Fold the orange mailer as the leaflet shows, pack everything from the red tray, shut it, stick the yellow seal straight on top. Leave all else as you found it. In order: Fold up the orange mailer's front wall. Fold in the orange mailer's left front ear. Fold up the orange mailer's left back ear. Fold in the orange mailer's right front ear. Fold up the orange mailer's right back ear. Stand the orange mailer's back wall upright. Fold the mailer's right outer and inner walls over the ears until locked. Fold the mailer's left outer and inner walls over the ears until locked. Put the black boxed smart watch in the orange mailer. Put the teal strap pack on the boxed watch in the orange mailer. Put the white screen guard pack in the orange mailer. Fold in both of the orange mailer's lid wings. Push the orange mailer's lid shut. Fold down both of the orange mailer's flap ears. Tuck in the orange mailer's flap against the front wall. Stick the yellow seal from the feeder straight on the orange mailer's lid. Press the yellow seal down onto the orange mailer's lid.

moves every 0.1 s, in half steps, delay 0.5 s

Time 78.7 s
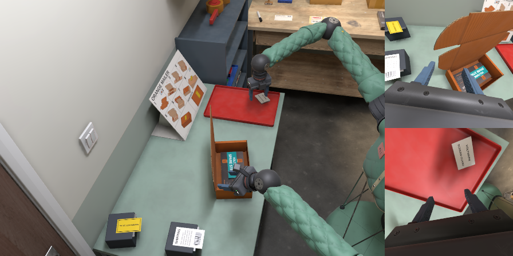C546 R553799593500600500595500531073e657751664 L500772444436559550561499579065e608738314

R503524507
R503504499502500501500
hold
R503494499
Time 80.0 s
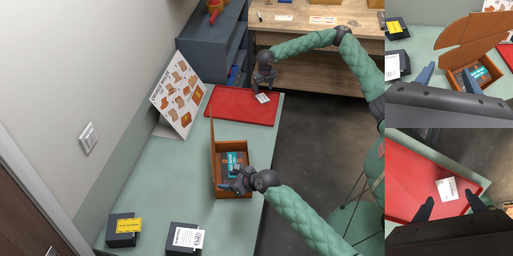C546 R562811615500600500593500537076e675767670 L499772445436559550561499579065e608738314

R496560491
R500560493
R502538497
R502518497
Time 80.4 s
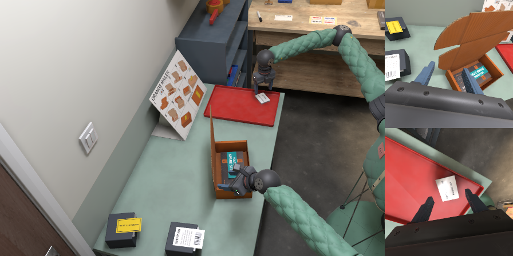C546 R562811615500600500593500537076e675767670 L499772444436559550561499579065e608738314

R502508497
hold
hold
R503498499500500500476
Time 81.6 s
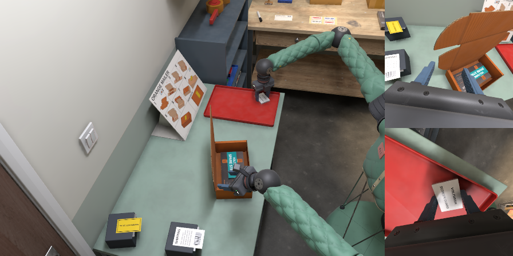C546 R561823614500600500592500538055e674769670 L499772444436559550561499579065e608738314

R482424448500504500500
R469456419500508500500
R462482403500510500500e415438470
R461490398500510500500e411438466
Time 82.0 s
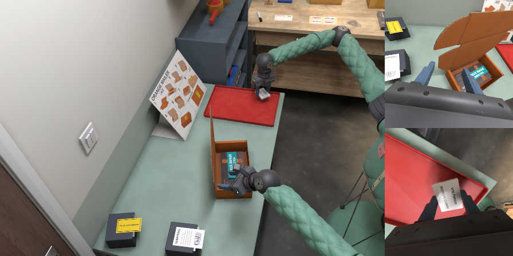C546 R561809613500600500592500538055e673767670 L500772444436559550561499579065e608738314

R463492399500510500500e410446463
R464496397499510502500e409450457
R463496399499510502500e411452454
R463494399499510502500e410454448
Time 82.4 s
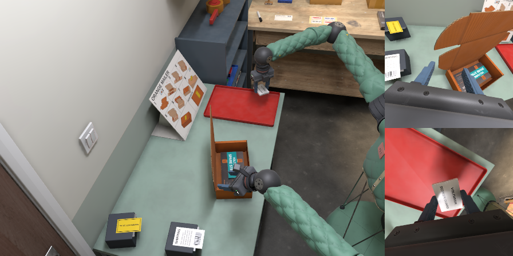C546 R555799598500600500594500533055e661756666 L499772444436559550561499579065e608738314

R461494398500510500500e407454442
R461496398500510500500e409458439
R461496398499510502500e409464434
R462494396499510502500e411466431
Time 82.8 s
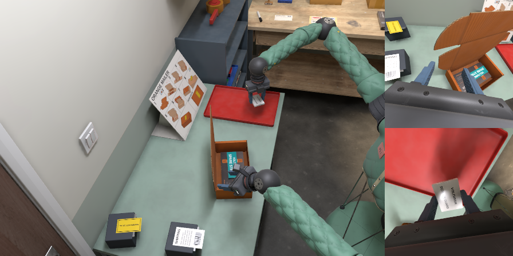C546 R548798580500600500596500527055e648748660 L499772445436559550561499579065e608738314

R463494399499510502500e415470428
R463496399499510502500e415474424
R463496399500510500500e415478419
R461494402500510500500e421480418
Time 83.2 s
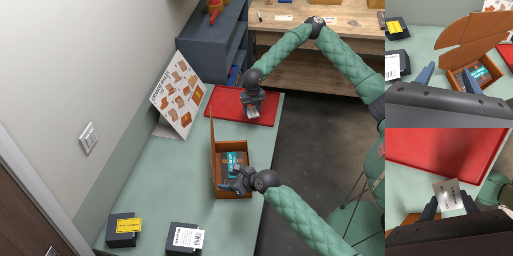C546 R539798559501600501598499520055e630738649 L499772444436559550561499579065e608738314

R461496398499510502500e421484413
R463496399499510502500e427486412
R463496401499510502500e430490410
R462494400499510502500e431494405
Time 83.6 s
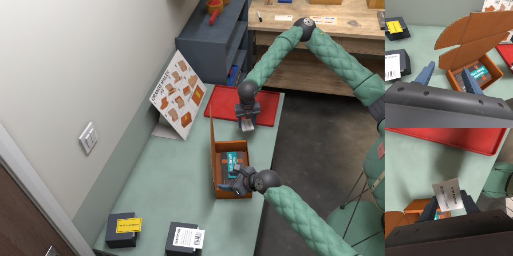C546 R530798537500600500599500512055e614731635 L499772444436559550561499579065e609738314

R463496406499510502500e436498408
R467496415500508500500e443500415
R481496447
R492496474499502502500
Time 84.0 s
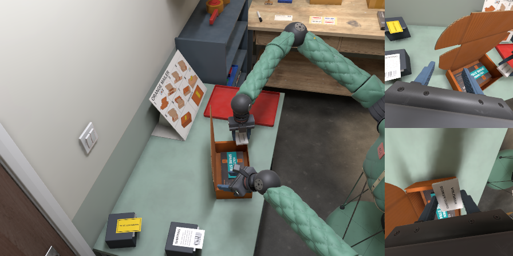C546 R521797513500600500600500504055e596725614 L499772444436559550561499579065e609738314

hold
hold
R502496501
hold
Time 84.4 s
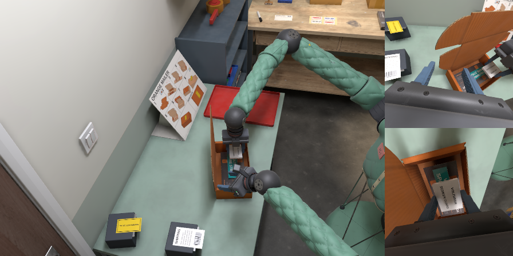C546 R514797496501600501600499499055e587723600 L499772444436559550561499579065e609738314

hold
hold
R504498505
R505500508
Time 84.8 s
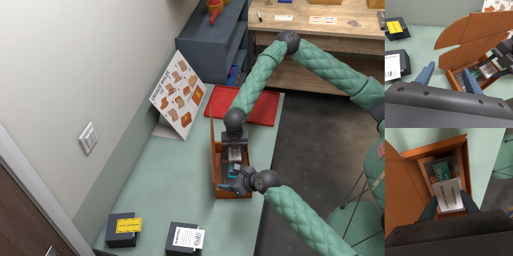C546 R513797495500600500600500498055e586723598 L500772444436558550561499579065e608737314

R503498507
hold
hold
R502502501
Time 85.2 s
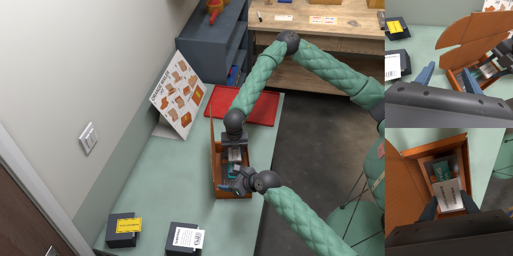C546 R513797495500600500600500498055e586723598 L499772444436558550561499579065e609737314

R493526500
R486552501
R487568502
R495564501e478534487
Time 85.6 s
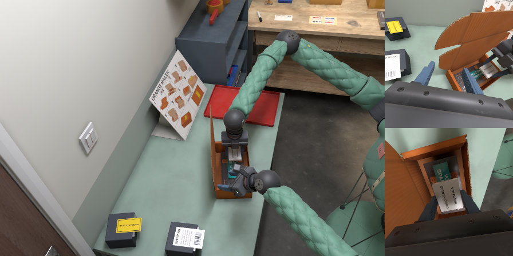C546 R513797495500600500600500498055e586723598 L499772444436558550561499579065e609737314

R502544501
R503516502499500502515
R503502502
hold
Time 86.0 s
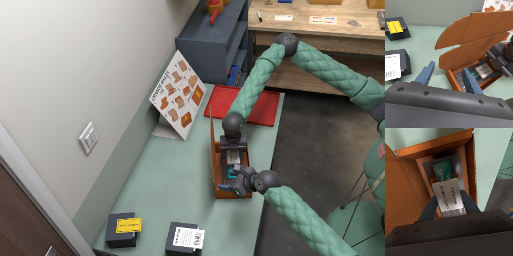C546 R511805495500600500600500498055e584726597 L499772444436558550561499579065e609737314

hold
R501492503
R503456502
R509418505
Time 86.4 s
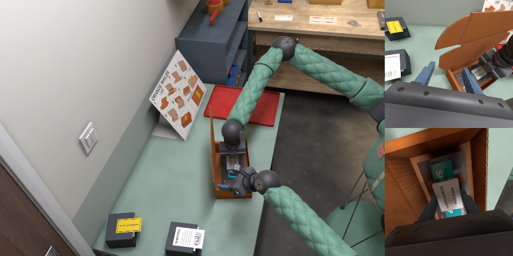C546 R511813495500600500600500498070e582730597 L500772444436558550561499579065e609738314

R516408528e521472512
R519422553e530478532
R513444580497504501500e537494552
R504460591492508502500e538510565
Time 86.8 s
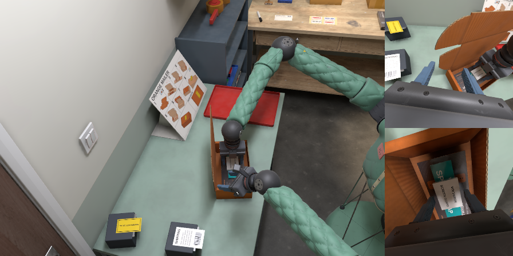C546 R511812495500600500600500498070e582730597 L499772444436559550561499579065e609738314

R492462591480522509500e549522583
R487460576466536517500e559532593
R483460560457544521500e561538592
R480462546453548523497
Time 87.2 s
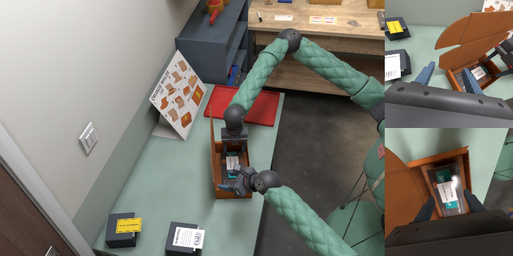C546 R514795502499600500600501498070e588723602 L500772444436558550561499579065e609738314

R477462538452548525500
R477462535452548525500
R479460536452550525500
R479462536455548524500e552528550
